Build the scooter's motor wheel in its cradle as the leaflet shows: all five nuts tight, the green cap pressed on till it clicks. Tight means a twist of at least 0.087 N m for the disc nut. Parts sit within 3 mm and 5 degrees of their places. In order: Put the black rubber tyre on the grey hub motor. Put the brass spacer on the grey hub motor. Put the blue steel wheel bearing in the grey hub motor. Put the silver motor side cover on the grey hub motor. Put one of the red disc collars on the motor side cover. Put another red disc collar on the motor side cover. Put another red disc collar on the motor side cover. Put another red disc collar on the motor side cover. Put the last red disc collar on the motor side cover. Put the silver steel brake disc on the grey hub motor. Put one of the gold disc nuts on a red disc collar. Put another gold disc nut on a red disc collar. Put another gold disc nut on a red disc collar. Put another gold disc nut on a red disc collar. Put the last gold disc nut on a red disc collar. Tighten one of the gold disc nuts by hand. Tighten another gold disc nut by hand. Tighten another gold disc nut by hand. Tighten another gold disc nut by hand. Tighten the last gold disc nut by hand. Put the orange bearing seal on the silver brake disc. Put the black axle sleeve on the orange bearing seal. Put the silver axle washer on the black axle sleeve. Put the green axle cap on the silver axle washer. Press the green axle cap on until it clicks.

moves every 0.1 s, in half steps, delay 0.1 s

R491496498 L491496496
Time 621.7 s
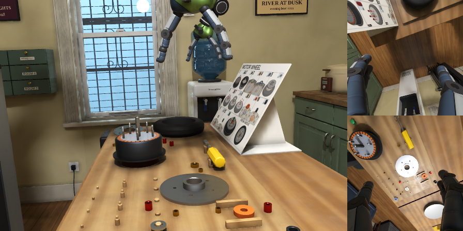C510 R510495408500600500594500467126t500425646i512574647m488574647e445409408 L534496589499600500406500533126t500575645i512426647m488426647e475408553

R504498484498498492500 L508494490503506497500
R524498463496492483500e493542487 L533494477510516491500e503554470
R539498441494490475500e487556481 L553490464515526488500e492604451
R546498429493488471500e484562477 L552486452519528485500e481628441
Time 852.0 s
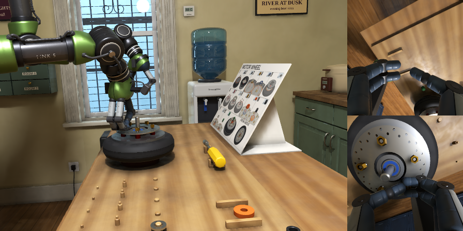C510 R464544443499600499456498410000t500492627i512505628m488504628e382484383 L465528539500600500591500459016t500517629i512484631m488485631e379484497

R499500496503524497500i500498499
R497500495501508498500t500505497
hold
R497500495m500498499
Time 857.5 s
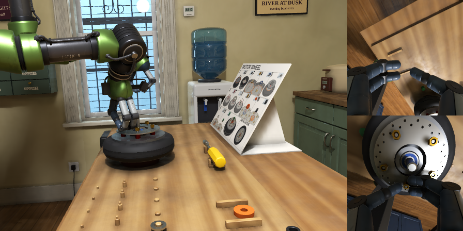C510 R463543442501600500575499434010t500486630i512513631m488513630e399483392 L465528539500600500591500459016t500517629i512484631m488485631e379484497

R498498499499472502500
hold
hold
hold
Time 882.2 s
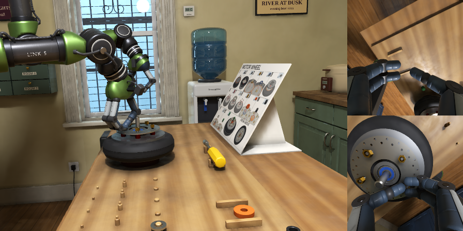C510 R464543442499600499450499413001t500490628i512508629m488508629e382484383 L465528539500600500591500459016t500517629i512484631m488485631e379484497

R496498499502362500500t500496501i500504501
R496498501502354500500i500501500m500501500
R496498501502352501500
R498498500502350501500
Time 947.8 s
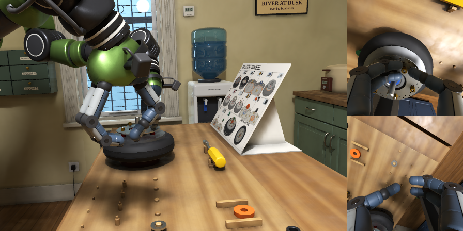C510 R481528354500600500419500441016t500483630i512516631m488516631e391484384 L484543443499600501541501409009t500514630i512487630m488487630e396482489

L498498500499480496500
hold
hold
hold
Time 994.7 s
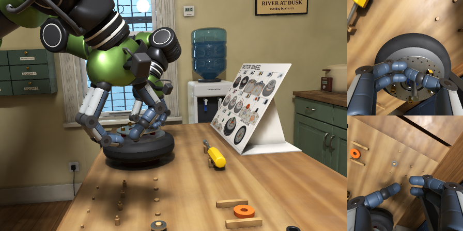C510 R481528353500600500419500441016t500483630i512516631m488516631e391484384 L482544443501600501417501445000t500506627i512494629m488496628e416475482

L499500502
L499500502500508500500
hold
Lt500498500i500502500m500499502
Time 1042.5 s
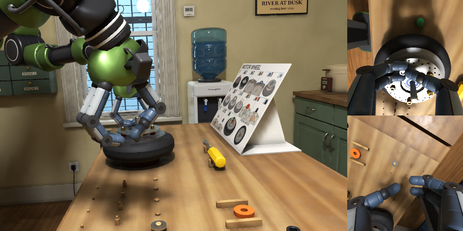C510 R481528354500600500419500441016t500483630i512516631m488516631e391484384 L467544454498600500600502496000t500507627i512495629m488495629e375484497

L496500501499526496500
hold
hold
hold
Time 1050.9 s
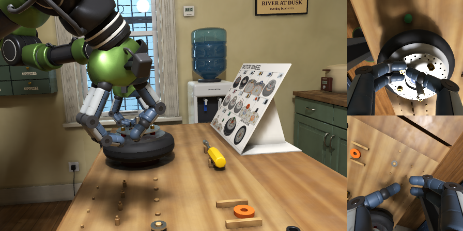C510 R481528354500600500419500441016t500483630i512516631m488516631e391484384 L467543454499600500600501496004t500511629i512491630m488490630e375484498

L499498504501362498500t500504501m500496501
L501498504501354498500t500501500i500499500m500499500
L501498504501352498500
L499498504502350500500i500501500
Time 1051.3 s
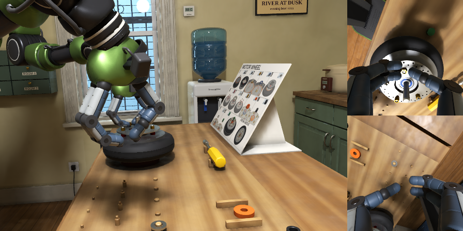C510 R481528354500600500419500441016t500483630i512516631m488516631e391484383 L467543454500600499574501567010t500514629i512487630m488487631e383484492

L497498503502354500500
L497496503502388501500
L497496503502434501500
hold
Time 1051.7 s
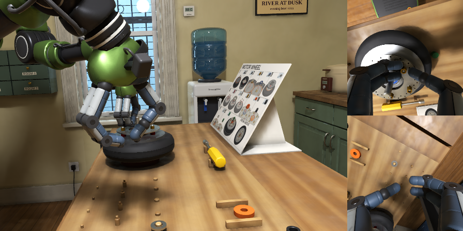C510 R481528353500600500419500441016t500483630i512516631m488516631e391484384 L467543455501600500516500599010t500514629i512487630m488487630e392483486

hold
hold
hold
L496502501t500495500i500505500m500505500
hold
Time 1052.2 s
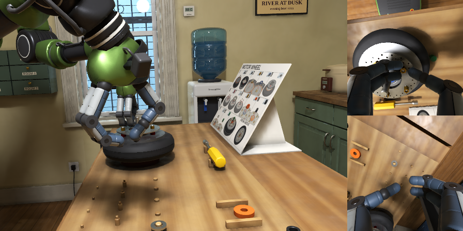C510 R481528354500600500419500441016t500483630i512516631m488516631e391484384 L466543455500600500512500599009t500514629i512488630m488487630e393482486

L496504501t500495500i500505500m500505500
Li500505500m500505500
L496504501t500499500i500500499m500501500
L496504501500506500500t500497498i500501499m500501499
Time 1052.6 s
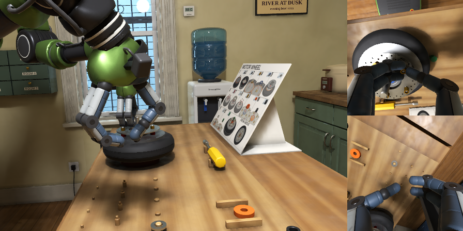C510 R481528354500600500419500441016t500483630i512516631m488516631e391484384 L466543455500600500512500599000t500509629i512493631m488493631e393482486

L498506500500546500500t500495496i500503497m500503497
L500504500500590500500t500493496i500505498m500505497
L500502498500628500500i500504498
L500500498500644500500
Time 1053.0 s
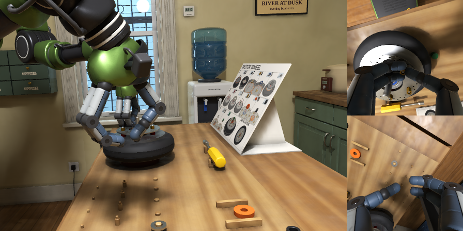C510 R481528354500600500419500441016t500483630i512516631m488516631e391484384 L467544455500600500539500592000t500507627i512494629m488494629e387483489

L500500498500650498500
L497502497500650498500
L497502497499646496500
L495500497499638496500
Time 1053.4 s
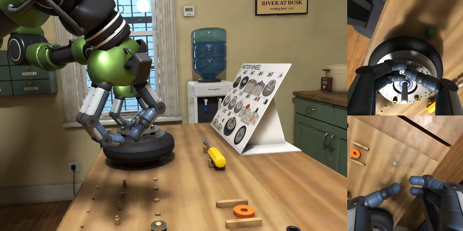C510 R481528354500600500419500441016t500483630i512516631m488516631e391484384 L467544454498600500594502533000t500507627i512495629m488495629e378484496

L496500499499604494500
L496500499
L496500501499526496500
hold
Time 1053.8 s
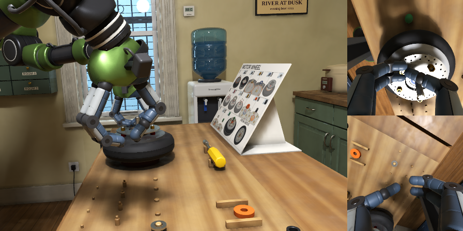C510 R481528354500600500419500441016t500483630i512516631m488516631e391484384 L467544454500600500598500480000t500507628i512495629m488495629e374484498

hold
hold
hold
L494496501t500496498m500502499
L494494501500492500500t500499499i500499500m500499500
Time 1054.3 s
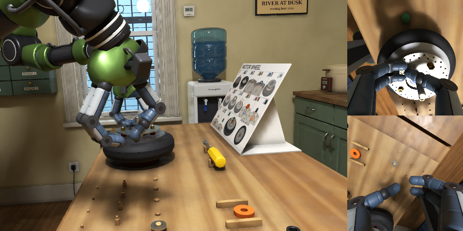C510 R481528354500600500419500441016t500483630i512516631m488516631e391484384 L467544454500600500598500478000t500507628i512495629m488495629e373484498

L495494503500458500500t500504501i500495501m500495501
L495494503500418500500t500506501i500493501m500493501
L495496503502382500500t500505501i500493501m500494501
L499496502502362500500t500504501i500496501
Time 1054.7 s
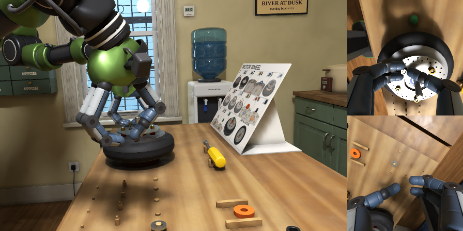C510 R481528354500600500419500441016t500483630i512516631m488516631e391484384 L466543454499600499599501513007t500513629i512489630m488489630e376484497

L501498504501354498500
L501498504501352498500
L499498504502350500500
L497498503502354500500
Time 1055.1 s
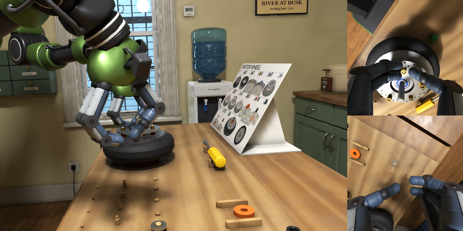C510 R481528354500600500419500441016t500483630i512516631m488516631e391484383 L466543455500600499558501581010t500515630i512487630m488487631e385484490

L497498503502388501500t500499500
L497498503502434501500
hold
hold
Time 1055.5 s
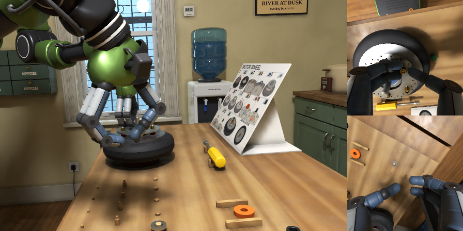C510 R481528353500600500419500441016t500483630i512516631m488516631e391484384 L466543455500600500513500599010t500514630i512487630m488487631e392483486

hold
hold
L498500500t500495500i500505500m500505500
L498502500
Lt500495500i500505500m500505500
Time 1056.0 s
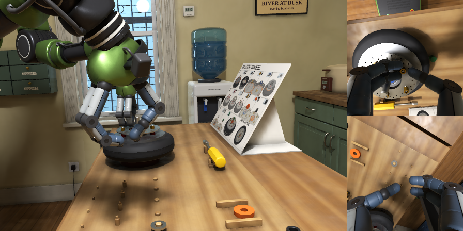C510 R481528354500600500419500441016t500483630i512516631m488516631e391484384 L466543455500600500512500599005t500511630i512489631m488489631e393482486

L498504500t500499500i500505500m500505500
Lt500499499i500501499m500501499
L498506500500508500500t500496497i500502498m500502498
L498506500498546500500t500493496i500504497m500504497
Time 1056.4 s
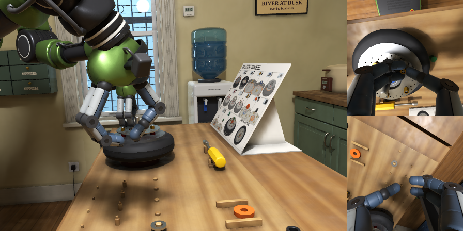C510 R481528354500600500419500441016t500483630i512516631m488516631e391484384 L466543455500600500512500599000t500510629i512492631m488492631e393482486

L500504498498590500500t500493496
L500502498500626500500m500504498
L499500496500644498500
L499500496500650498500
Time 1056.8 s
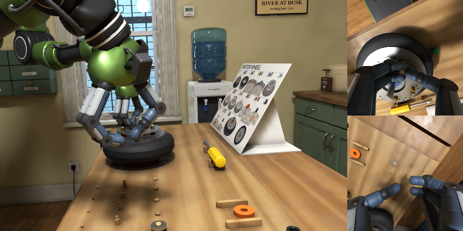C510 R481528354500600500419500441016t500483630i512516631m488516631e391484384 L467544455499600499556501583000t500507627i512494629m488495629e385484491

L497500497500650498500
L497500497501646496500
L495500497499638496500
L496500499499604494500
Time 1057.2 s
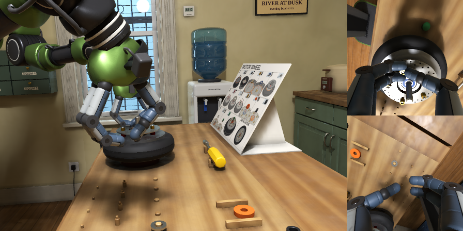C510 R481528354500600500419500441016t500483630i512516631m488516631e391484384 L467544454498600500599502514000t500507627i512494629m488496629e376484497

L496500499499562494500
L496500501
hold
hold
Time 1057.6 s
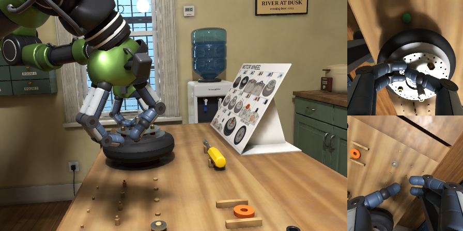C510 R481528354500600500419500441016t500483630i512516631m488516631e391484384 L467544454500600500598500478000t500507627i512494629m488496629e374484498

hold
L494496501
L494494501500492500500t500499500i500499500m500498501
L495494503500458502500t500504501i500495501m500494501
L495494503500416502500t500506502i500494502m500492502
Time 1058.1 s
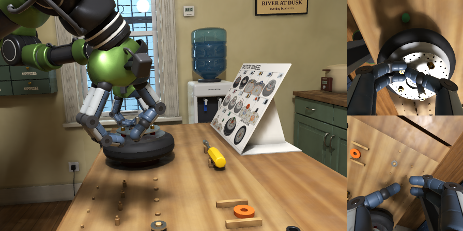C510 R481528354500600500419500441016t500483630i512516631m488516631e391484384 L467544454500600500598500480000t500508628i512494629m488495629e374484498

L495496505500382500500t500505501i500494501m500493501
L497496505501362498500t500504501i500496501m500495501
L499498504501354498500i500498500m500498500
L501498504501352498500m500500501
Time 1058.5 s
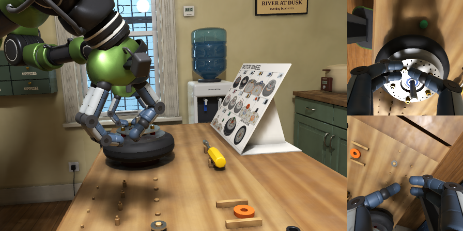C510 R481528354500600500419500441016t500483630i512516631m488516631e391484384 L466543454499600499591501542010t500514630i512487631m488487631e380484494

L500498502502352500500m500501500
L499498502502354500500
L497498503502388501500i500501500
L497498503502434501500
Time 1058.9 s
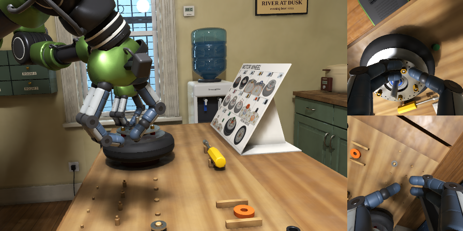C510 R481528354500600500419500441016t500483630i512516631m488516631e391484384 L467543454501600499531501595010t500515630i512487631m488487631e391483487

Lt500499500
hold
hold
hold
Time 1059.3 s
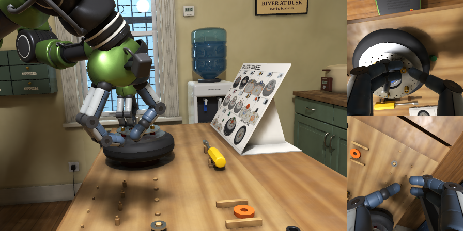C510 R481528354500600500419500441016t500483630i512516631m488516631e391484384 L466543455500600500512500599009t500514630i512488631m488487631e393482486

Lt500495500i500505500m500505500
L498502500
Lt500495500i500505500m500505500
L497504503t500499500i500501500m500505500
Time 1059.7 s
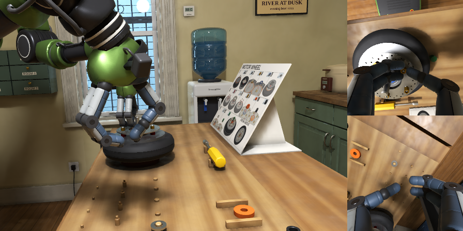C510 R481528354500600500419500441016t500483630i512516631m488516631e391484384 L466543455500600500512500599001t500510630i512492631m488492631e393482485

Lt500497498i500502499m500501499
L498506500500506500500t500495496i500504497m500502497
L498504500500546500500t500493495i500506496m500503497
L500504500498590500500i500505497
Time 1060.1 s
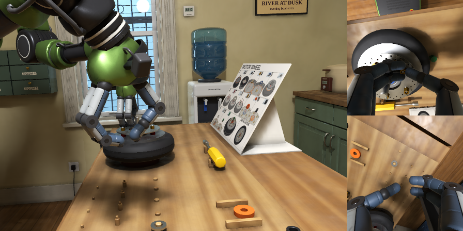C510 R481528354500600500419500441016t500483630i512516631m488516631e391484384 L466544455500600500518500598000t500508628i512493630m488494629e392483486

L500502498498628500500t500494497
L500500498500644498500m500503499
L499500496500648498500
L499500496501650498500
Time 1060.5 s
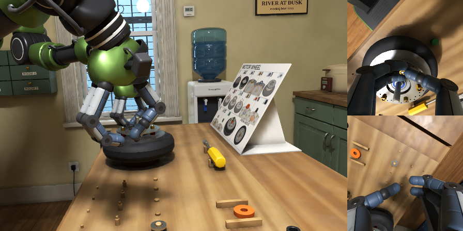C510 R481528354500600500419500441016t500483630i512516631m488516631e391484384 L467544455499600499579502561000t500507627i512496628m488495629e382484493

L497500495499646496500
L495500497499640496500
L495500497499604494500
L496500499
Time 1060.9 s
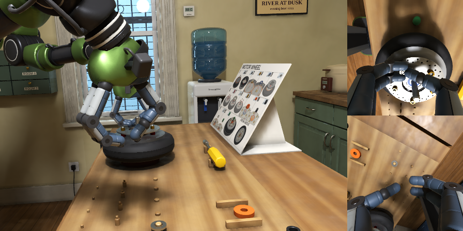C510 R481528354500600500419500441016t500483630i512516631m488516631e391484384 L467544454498600500599502489000t500507627i512496628m488495629e375484497

L496500501499526496500
hold
hold
hold
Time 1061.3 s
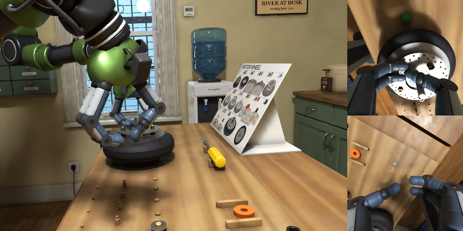C510 R481528354500600500419500441016t500483630i512516631m488516631e391484384 L467544454500600500598500478000t500507627i512496628m488495629e374484498

hold
L494496501t500496498m500502499
L494494501500492500500t500499500i500498501m500499500
L493494504500458500500t500504501i500494502m500495501
L495494503500416500500t500506502i500492502m500493502
L495496503500382500500t500506501i500492501m500493501
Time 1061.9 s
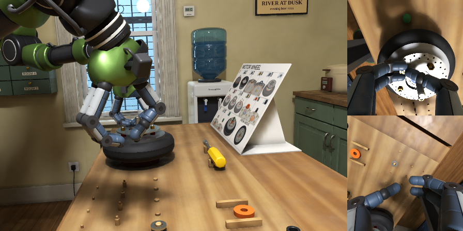C510 R481528354500600500419500441016t500483630i512516631m488516631e391484384 L467543454499600500599501489000t500510629i512493630m488492630e374484498

L499496502501362498500t500504501i500495501
L499498504501354498500i500498500m500498500
L501498504501352498500
L499498504502350500500i500501500m500501500
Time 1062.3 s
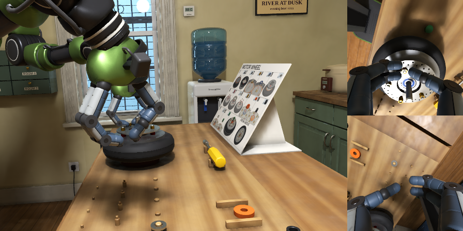C510 R481528354500600500419500441016t500483630i512516631m488516631e391484383 L466543454500600499580501560010t500514629i512487631m488487631e382484492

L497498503502354501500
L497498503502388501500
L497498503502434501500
Lt500499500
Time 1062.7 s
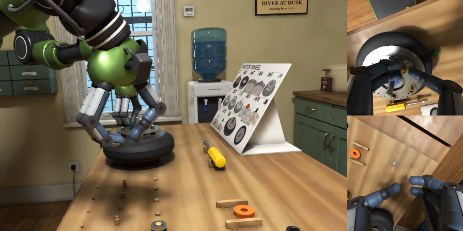C510 R481528353500600500419500441016t500483630i512516631m488516631e391484384 L466543455501600500519500598010t500515630i512488630m488488631e392483486

hold
hold
hold
Lt500495500i500505500m500505500
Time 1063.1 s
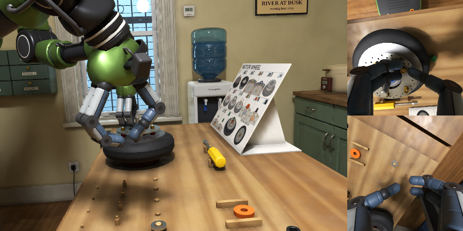C510 R481528354500600500419500441016t500483630i512516631m488516631e391484384 L466543455500600500512500599009t500514630i512488630m488488631e393482486

L498502500
Lt500495500i500505500m500505500
L498504500t500499500i500505500m500505500
Lt500498498i500501499m500501499
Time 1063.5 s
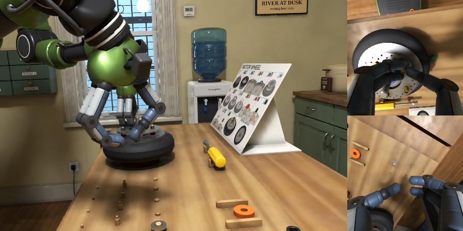C510 R481528354500600500419500441016t500483630i512516631m488516631e391484384 L466543455500600500512500599000t500510630i512493631m488493631e393482486

L498506500500508500500t500495496i500502497m500503497
L498504500500546500500t500493495i500504496m500504496
L500504500500590500500
L500502498500626500500t500494497
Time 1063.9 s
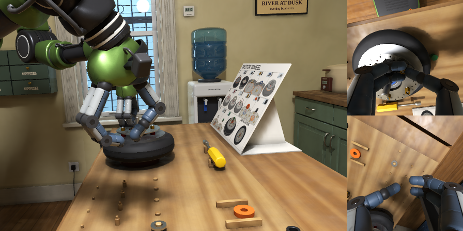C510 R481528354500600500419500441016t500483630i512516631m488516631e391484384 L467544455500600500531500595000t500508627i512494629m488495628e390483487

L500500498500644500500i500503499m500502499
L497500497500650498500
L497500497500650498500
L497500497499646496500
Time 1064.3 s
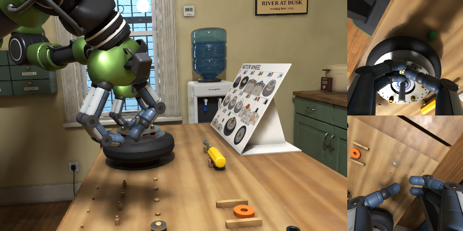C510 R481528354500600500419500441016t500483630i512516631m488516631e391484384 L467544454498600500590502543000t500507627i512494629m488495628e380484494

L495500497499638496500
L496500499499604494500
hold
L496500501499526496500
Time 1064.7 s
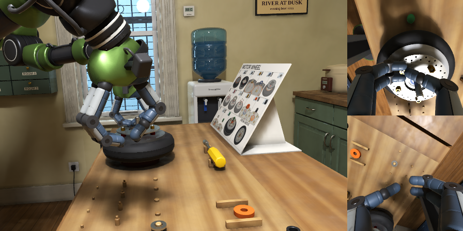C510 R481528354500600500419500441016t500483630i512516631m488516631e391484384 L467544454500600500598500482000t500507627i512494629m488496628e374484498

hold
hold
hold
hold
L495496503t500496498
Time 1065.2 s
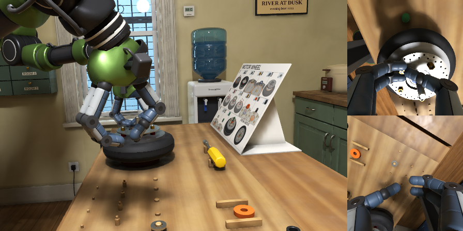C510 R481528354500600500419500441016t500483630i512516631m488516631e391484384 L467544454500600500598500478000t500507627i512494629m488495628e373484498

L495492503500494500500t500499500i500499500m500498501
L495492503500458500500t500504501i500496501m500494502
L495494503500416500500t500506502i500494502m500493502
L495496505500382500500t500505501i500494501m500493501
L497498505500362500500t500504501i500495501m500496501
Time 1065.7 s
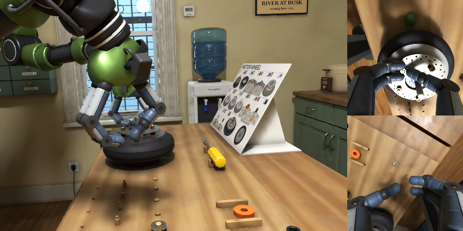C510 R481528354500600500419500441016t500483630i512516631m488516631e391484384 L467543454499600500600501504005t500512629i512490630m488490630e376484497

L499498504501354498500i500498500
L501498504501352498500
L500498502502350500500i500501500
L499498502502354500500
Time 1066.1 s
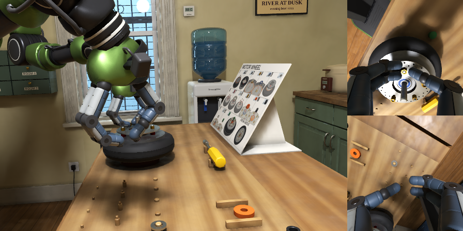C510 R481528354500600500419500441016t500483630i512516631m488516631e391484383 L466543455500600499566501575011t500515630i512487631m488487631e385484490

L497498503502388501500
L497498503502434501500
L497498503t500499500
hold
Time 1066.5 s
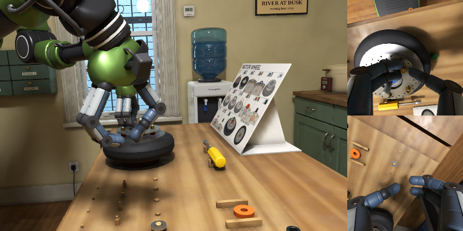C510 R481528353500600500419500441016t500483630i512516631m488516631e391484384 L466543455501600500514500599010t500515630i512488631m488487631e392483486

hold
hold
L498500500t500495500i500505500m500505500
L498502500
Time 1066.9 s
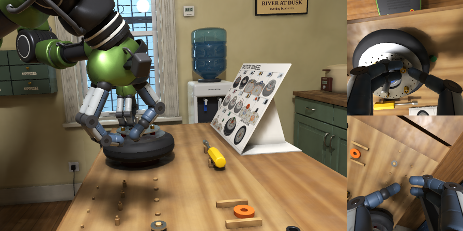C510 R481528354500600500419500441016t500483630i512516631m488516631e391484384 L466543455500600500512500599008t500513630i512489631m488488631e393482486

L496504501t500495500i500505500m500505500
Lt500499500i500501500m500505500
L496504501t500498499i500502499m500501499
L498506500500508500500t500496497i500504498m500502498
